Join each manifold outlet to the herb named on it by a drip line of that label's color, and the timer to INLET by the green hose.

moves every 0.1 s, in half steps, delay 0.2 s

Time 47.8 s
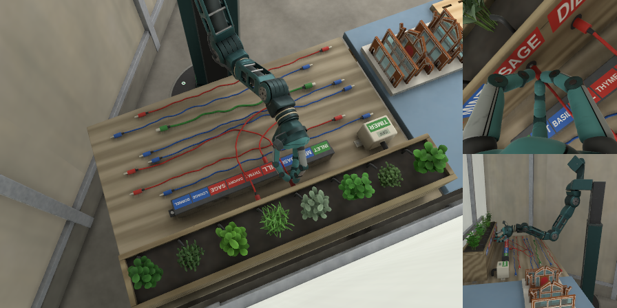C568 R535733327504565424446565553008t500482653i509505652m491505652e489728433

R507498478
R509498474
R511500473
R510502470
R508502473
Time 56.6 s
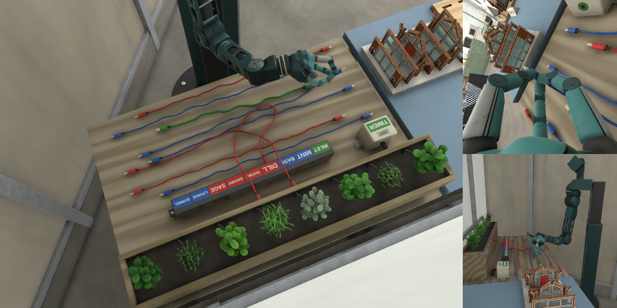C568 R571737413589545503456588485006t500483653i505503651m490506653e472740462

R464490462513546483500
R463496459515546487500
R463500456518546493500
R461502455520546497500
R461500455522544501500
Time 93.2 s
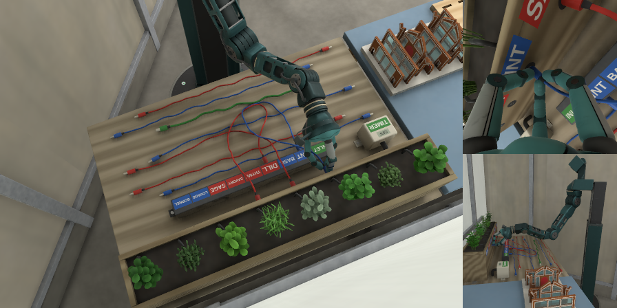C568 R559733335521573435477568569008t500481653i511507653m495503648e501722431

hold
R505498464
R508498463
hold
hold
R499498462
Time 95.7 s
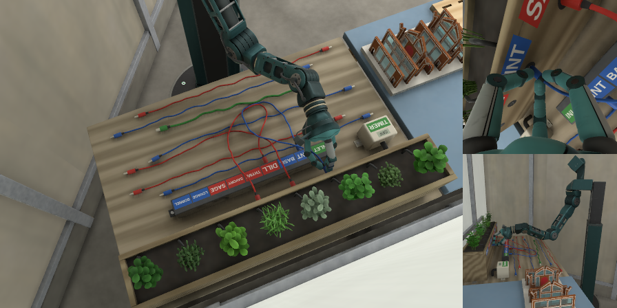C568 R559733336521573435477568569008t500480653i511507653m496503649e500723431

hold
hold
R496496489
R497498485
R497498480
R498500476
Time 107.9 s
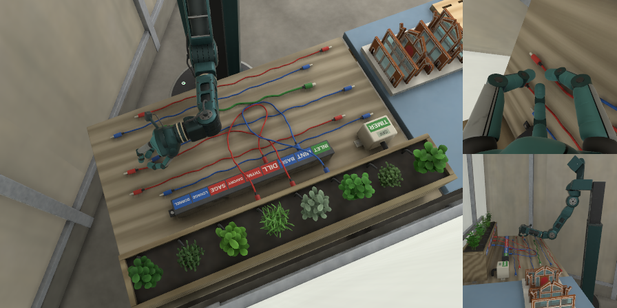C568 R426750347432570477566572523019t500483652i516509652m485509653e470731430

R482510494500502500500
R463522486500504500500
R453528482500506500500
R456528482
R465528486498502499500
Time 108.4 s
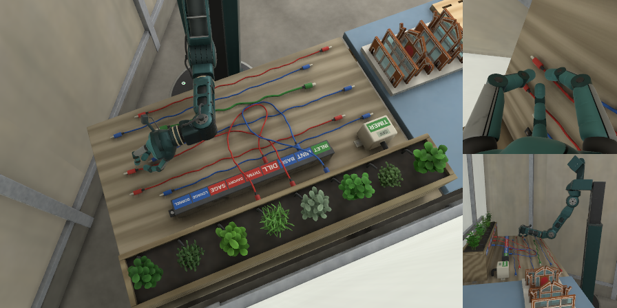C568 R422752346432570478566572522019t500483652i516509652m485509653e469730428

R478530493
R490526497
R496518499
R498510499
hold
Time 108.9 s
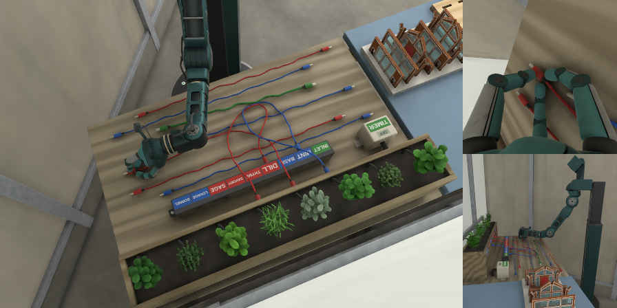C568 R415760343432570479567572521018t500483652i516509652m485509653e466728425

Ri500500501
hold
Ri491495499m509495499
Ri480489492m519489492
Ri480488490
Ri478487486
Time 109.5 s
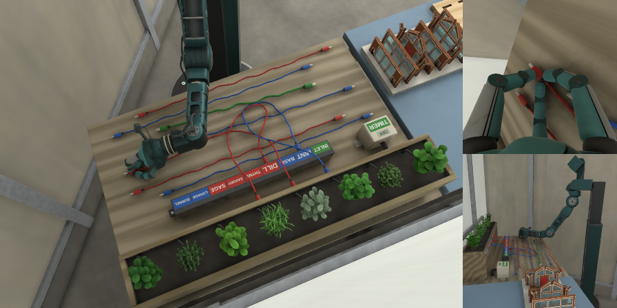C568 R415761343432570479567572521011t500483652i511506652m489506652e466727424

Ri477487484
hold
Ri479488485m515492491
hold
hold
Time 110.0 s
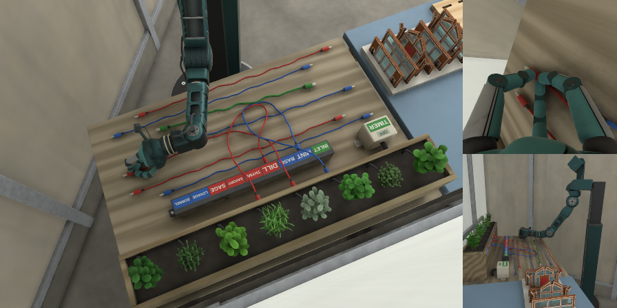C568 R414761343432570479567572521006t500483652i505503651m490506653e466727424

hold
R503488500
R504470501
R510446503
R515438507
R512456504
R504482501
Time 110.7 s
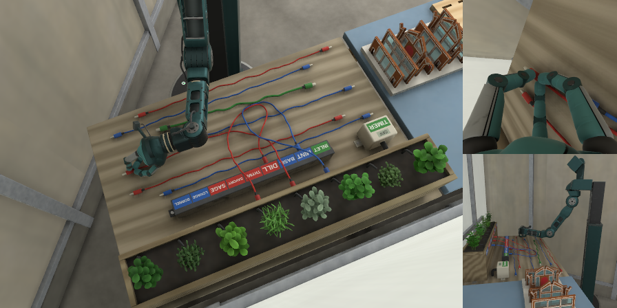C568 R415757343432570479567571521006t500483652i505503651m490506653e466728425

hold
hold
hold
R496522499
R491544498
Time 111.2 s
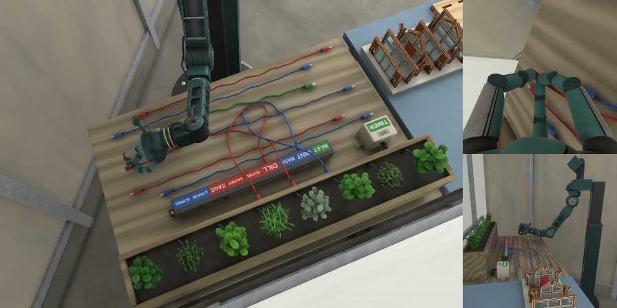C568 R417749343432570479567571521006t500483652i505503651m490506653e467728425

R487552497
R490544497
R494528498
R498514499
hold
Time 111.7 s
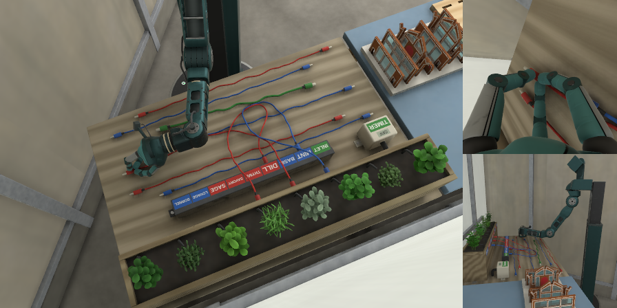C568 R415758343432570479567572521006t500483652i505503651m490506653e466728425

hold
hold
Ri513507502m494503500
Ri515509501m491505500
Ri514508499m489506499
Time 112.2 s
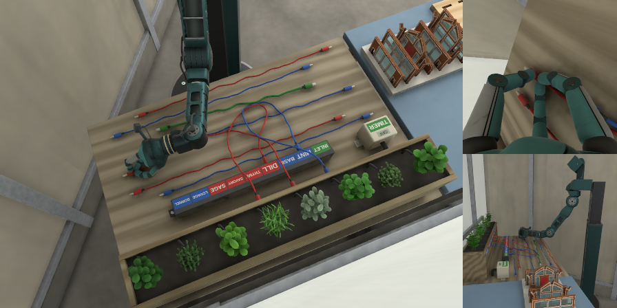C568 R415760343432570479567572521006t500483652i505503651m490506653e466728424

Ri510506501m495503500
Ri500500501m500500501
Ri496498502m505497502
Ri491495502m509495502
Ri492495501m511494501
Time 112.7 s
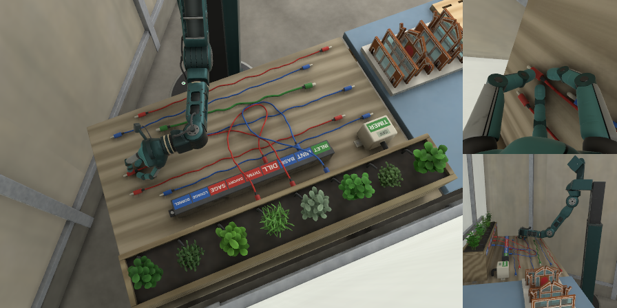C568 R415760343432570479567572521022t500482652i518511652m483510652e466728424

Ri497498500
Ri500500499m502499499
Ri502501498m496502497
Ri503502497m487508499
Rm487508499
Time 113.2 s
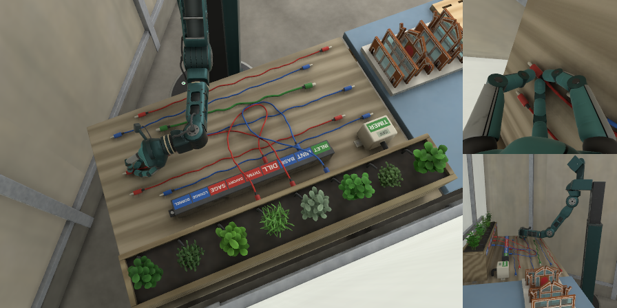C568 R415760343432570479567571521011t500483652i513507653m492505654e466728424

Ri501501500m495503500
Ri500500502m501500500
Ri499499502m505497501
R499502502m508496501
R492502504m508495501
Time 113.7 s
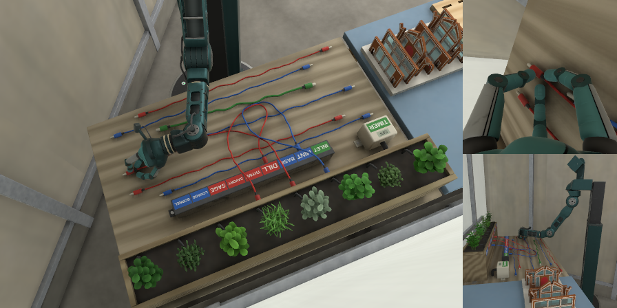C568 R415760343432570479567572521019t500483652i515508652m484509652e466728424

R491502506m507496501
R493504502m501500500
R497506500m496503499
Ri501501501m488507499
Ri502501502m487508499
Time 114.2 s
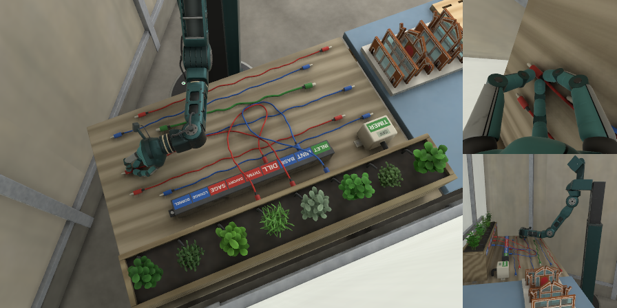C568 R413760343432570479567572521011t500482652i513507652m491505654e465728425

Ri503502503m487507498
R500506500500500500500i505503503m488507500
Rm491505503
Ri506504501m499500505
Ri493496497m513492501
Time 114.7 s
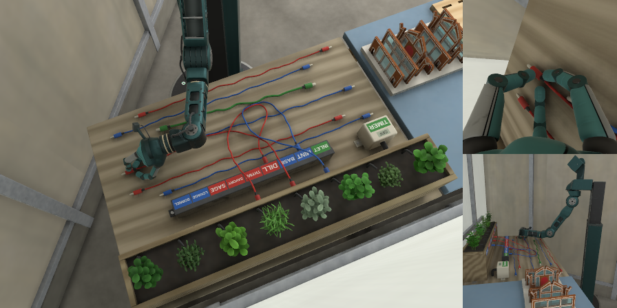C568 R413760343431569478566572520019t500483652i513507653m481511649e465728425

Ri485491492m513492501
Ri485491493m513492500
Rm515491497
Rm517490494
hold
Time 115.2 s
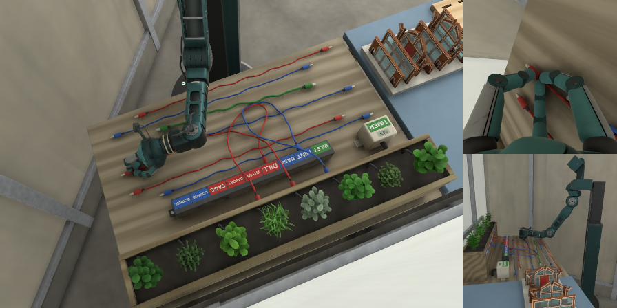C568 R414761343432570478567572520008t500482652i507504651m491505653e465728425

Rm515493492
Rm514494492
Rm513494493
Rm513494493
Ri492494495m514495493
Ri492494495m514495493
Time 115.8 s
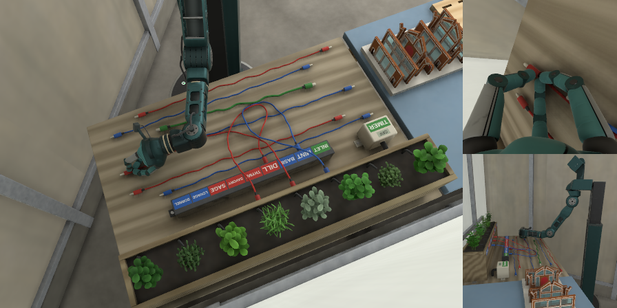C568 R414760343431570478566572520006t500483652i508504651m494504655e465728425

hold
R497502500
R500488500
R503470502
R510446503
R514438505m514492493
R513458503m515492493
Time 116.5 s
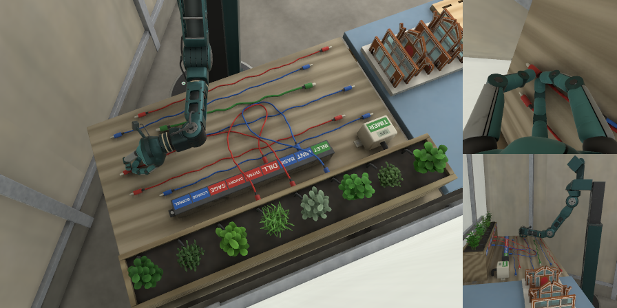C568 R414757344432570479567572521006t500483652i508505651m494503655e465728425

hold
Ri490494494m514492493
Rm512493494
hold
hold
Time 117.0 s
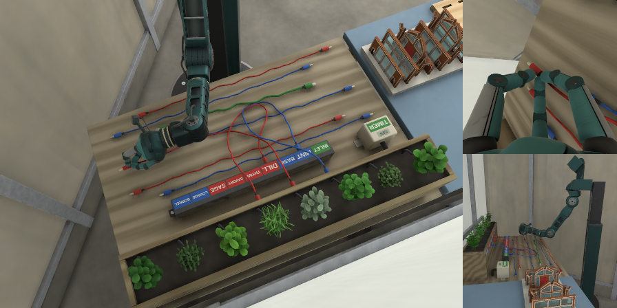C568 R416750344432570479567572521004t500483652i509505652m497502655e466728426

R499498502
R497498500
hold
hold
hold
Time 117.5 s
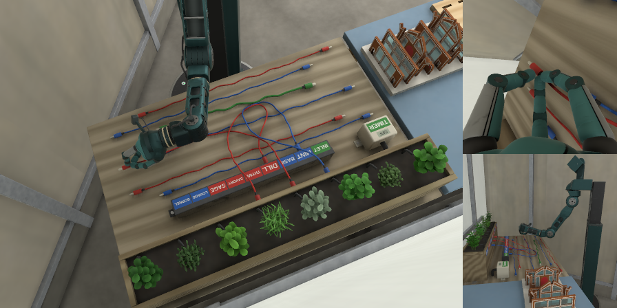C568 R416749344432570479567572521004t500483652i509505652m497501655e466728426

R496522499
R490542497
R487548497
R490538497
R494524498
R498512499
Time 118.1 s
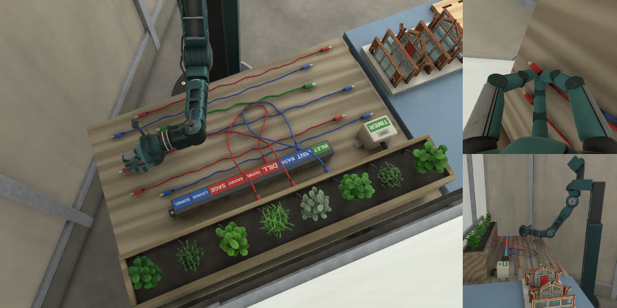C568 R414755344431570479567572521004t500483652i509505652m497501655e466728426

R500504500
hold
hold
Ri506503500m488507501
Ri509505500m487508501
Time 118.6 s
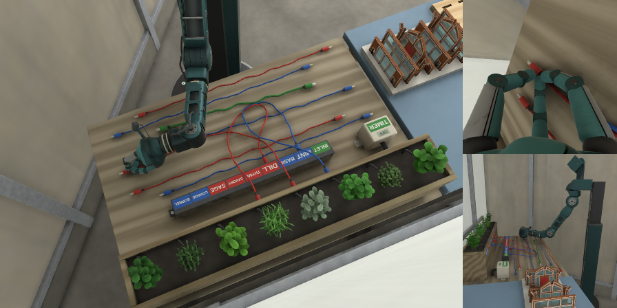C568 R413759343432570479567572521004t500483652i509505652m498501655e465728425

Ri512507500m487508501
Ri505503501m492505500
Ri499499500m498501498
Ri496497500m501499498
Ri496498500
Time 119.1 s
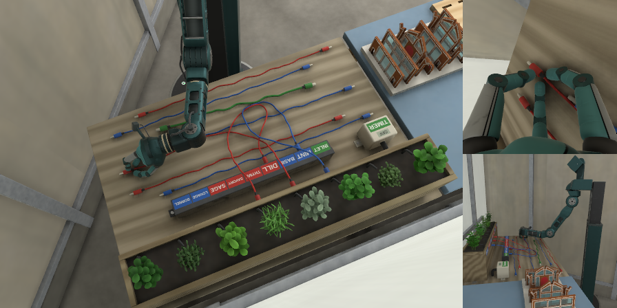C568 R413759343432570479567572521020t500483652i519511652m485508655e465728425

Rm501500499
hold
Rm500500499
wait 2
R490502500500494500500
R482502501500488500500
R485502503500490500500
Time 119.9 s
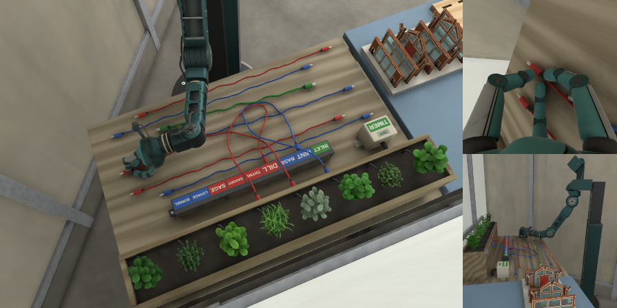C568 R413759343432570479567572521016t500482652i514508653m486508653e465728425

R493502502
R499506502
R500508500
hold
hold
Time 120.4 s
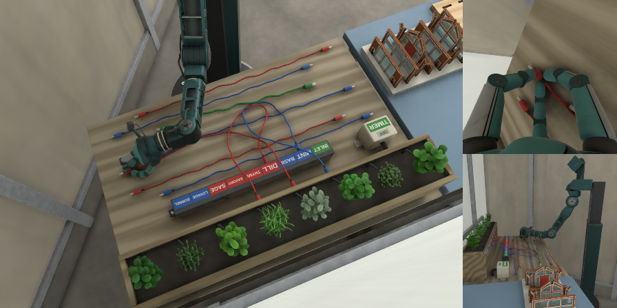C568 R411760344433570475565572524016t500482652i514508652m486508653e464730428

Ri491495498m509495498
Ri482490492m517490492
hold
Ri487493493m513493493
hold
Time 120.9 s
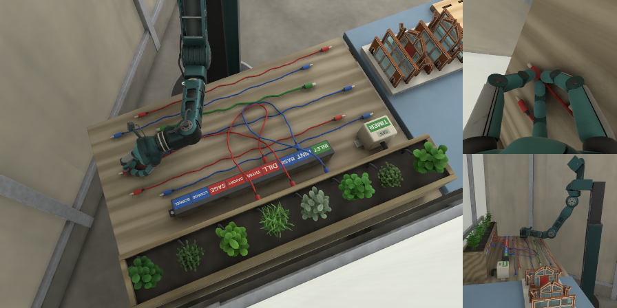C568 R411761344433570475565572524008t500482652i509505652m491505652e464730428

hold
hold
hold
hold
R502486501
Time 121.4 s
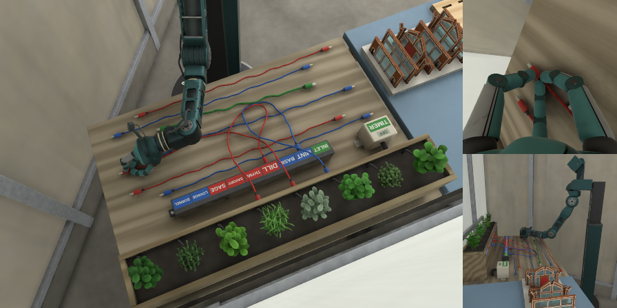C568 R411761344433570475565572524008t500483652i509505652m491505652e464730428

R504468501
R510446503
R515438507
R512456504
R506482502
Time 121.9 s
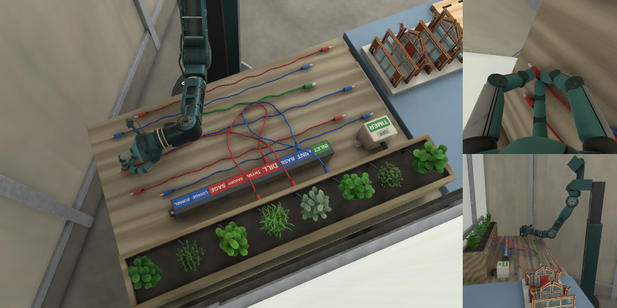C568 R412753344433570475565572524008t500483652i509505652m491505652e464730429

hold
hold
hold
hold
R513478503486488509500
R525458507471476515500
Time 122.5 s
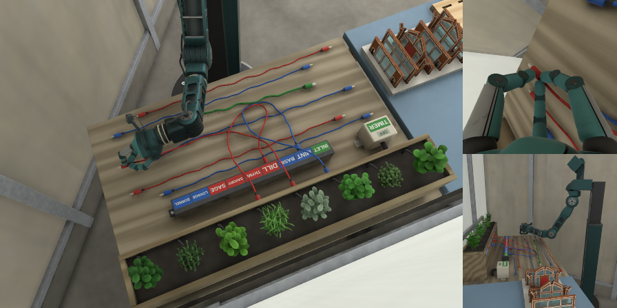C568 R413749345433570475565572524008t500483652i509505652m491505652e465730429

R534448511464470518500
R534446511465468519500
R537452508470466520500
R540460508474462521500
R545468507481458521500
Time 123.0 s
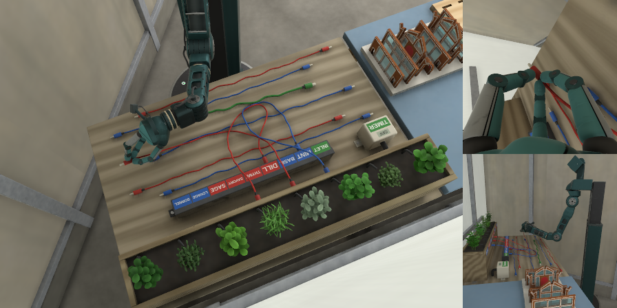C568 R419739345433554448552583518008t500483652i509505652m491505652e466736443

R552476507484456521500
R555484507490456520500
R561494506495454516500
R562498505502452514500
R565502504505452514500
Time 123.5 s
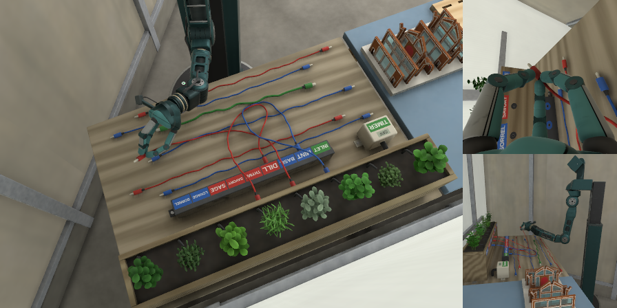C568 R432731346450532420530593519008t500483652i509505652m491505652e466740461

R562504505509454512500
R562508502513456510500
R557516501517460508500
R552526502517462508500
R547536501520462507500
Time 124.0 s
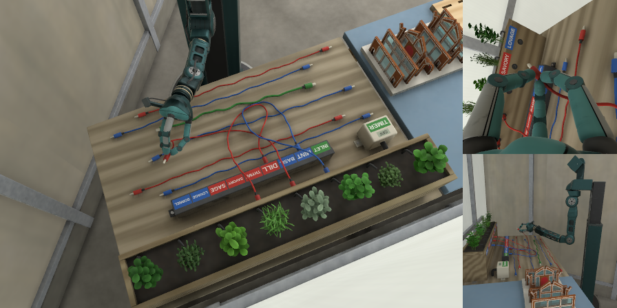C568 R447732347479533408511594531008t500483652i509505652m491505652e466741471

R544546498524462505500
R542556494529462505500
R543562490532464504500
R545556484533466503500
R548548476530470503500
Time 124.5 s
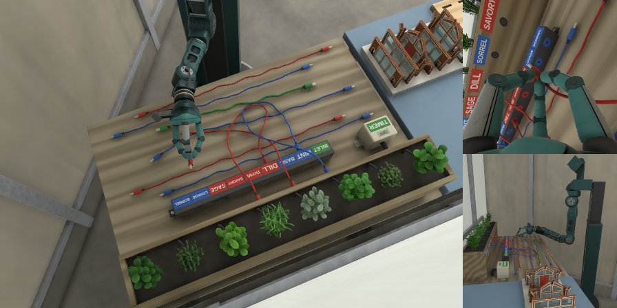C568 R462742347510551414490586550008t500483652i509505652m491505652e466741469

R544532476522478501500
R537520478512488501500
R521508486506494499500
hold
R500498500500500500500
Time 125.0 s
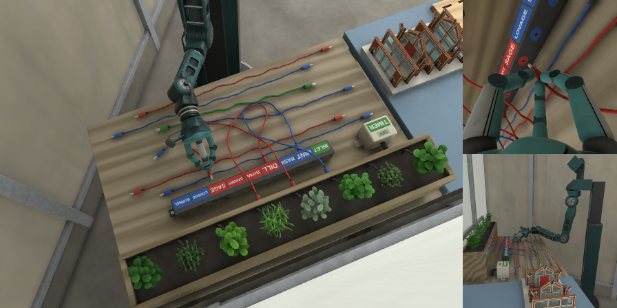C568 R473754342526568431475573563008t500483652i509505652m491505652e464740458

hold
hold
R503498492500502500500
R507498485
R506498482498502499500
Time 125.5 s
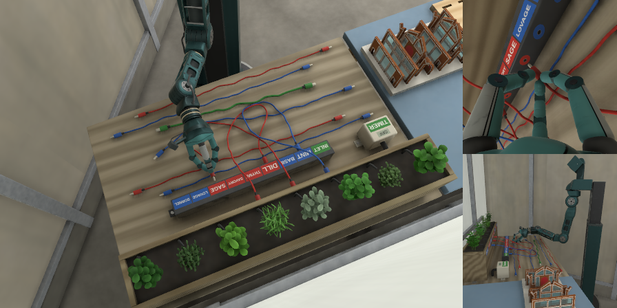C568 R474754342526569432475573564008t500483652i509505652m491505652e464739457

R507500485
R507500485
R507500485
R504500488
hold
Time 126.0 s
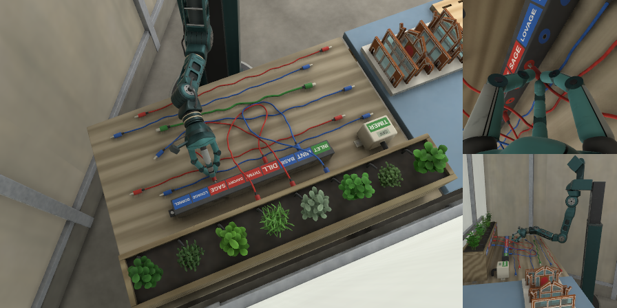C568 R476754338526568431476573564008t500483652i509505652m491505652e464739454

hold
hold
R504498491
R508498483
R510498480
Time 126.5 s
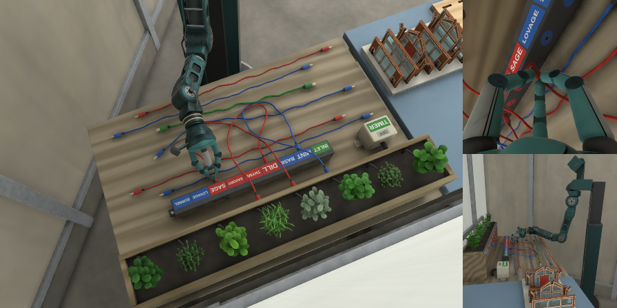C568 R476754337526568431476573564008t500483652i509505652m491505652e464739452

R511498478
R514500475
R513500477
hold
hold
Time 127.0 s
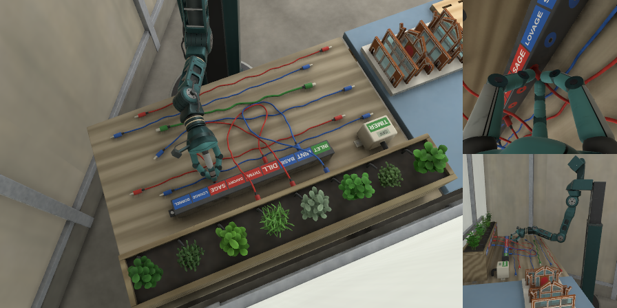C568 R477754335525569432476573564008t500483652i509505652m491505652e464738450

R506498489
R500498500
R498500503
R498500506
R496500505
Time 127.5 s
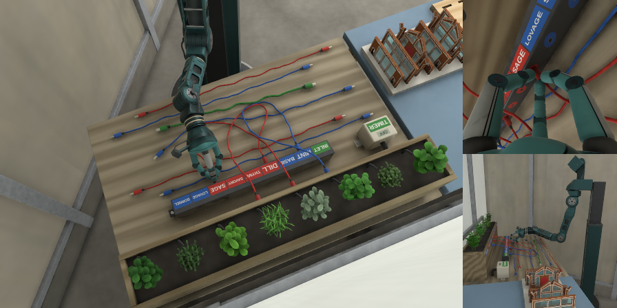C568 R477754335525569432476573564008t500483652i509505652m491505652e464738451

hold
R498500503
hold
Rt500501500i506503500m494504500
R500498497t500501500i508505500m492505500
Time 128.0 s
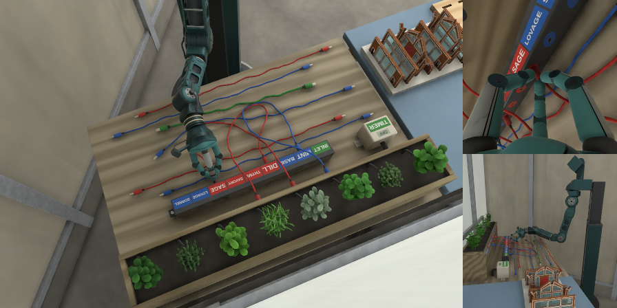C568 R477754336526568431476573563008t500483652i509505652m492505652e464739452

R500498493t500500501i509505500m491505500
R501494496t500499500i505503501
R498490506i501501501m499501501
R493476522496504499500m501499501
R486466532488508499500i498499500
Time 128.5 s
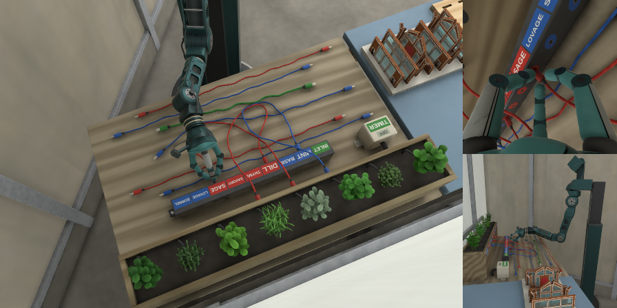C568 R477753335526568431476573564020t500483653i516509652m483510652e464738451

R482466534475520496500
R479474527465532493500
R476488515468540493500
R473498502476540492500
R478504493485536493500
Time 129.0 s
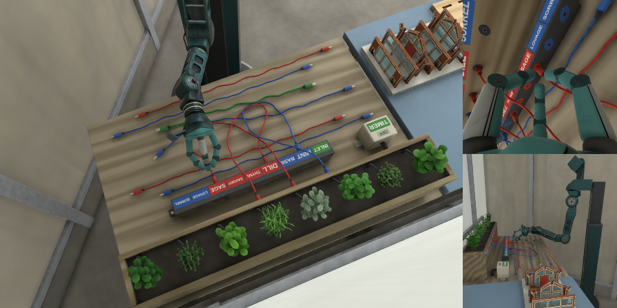C568 R473746341518556419486583554019t500482652i515509652m484509653e465740462

R482506491488532496500
R486506489490532497500
R487506487492534497500
R484506485496540495500
R481508483504550491500
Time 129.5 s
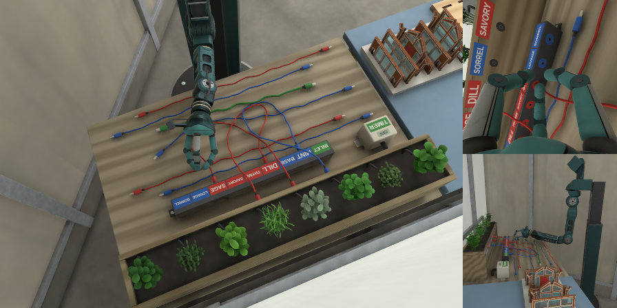C568 R467746340496543410504590543018t500482652i515509652m485509653e466740465

R479508481516554489500
R479510481524554488500
R475508483531550486500
R474508485534544485500
R468508489533534487500
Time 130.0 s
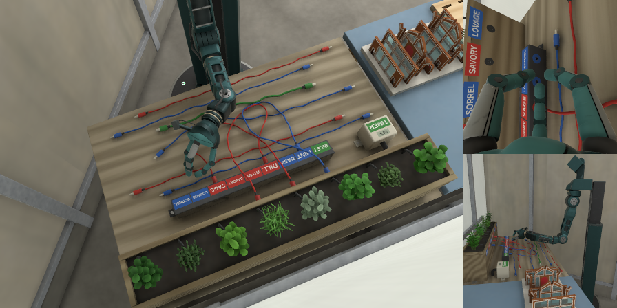C568 R461748336461550423529586541018t500482652i515509652m485509653e471738451

R466508492524524491500
R475504496514512495500
hold
hold
R500498500500500500500
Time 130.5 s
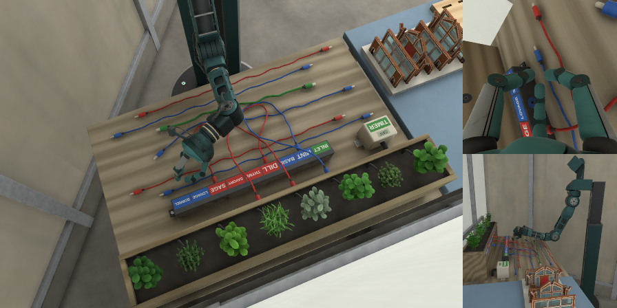C568 R454751334449569449549572549018t500482652i515509652m485509653e475733435

hold
hold
R485510486t500502500i498499500m502499500
R473520472t500505498i493496497m508495496
R465526466t500502500i499499500m502499500
